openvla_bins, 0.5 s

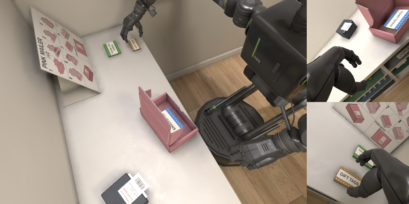R -107 -354 1033, 5 50 86, -90 39 -18, 68, tips 15 7 125, 23 91 126, 6 89 125, -10 40 65, -21 39 59. L 293 174 620, 4 50 86, 98 -20 7, 43, tips 15 -18 124, 23 -76 125, 7 -76 125, -10 -40 66, -22 -39 59. Base. Camera 781, -5 -50 -86

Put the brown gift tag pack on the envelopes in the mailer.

127 126 130 128 129 131 184 128 124 128 128 128 128 129 129 128 128 128 128 128 128 128 128 128 128 128 128 128 114 128 128 128 128 128 128 128 128 128 128 128 128 128 128 128 128 128 128
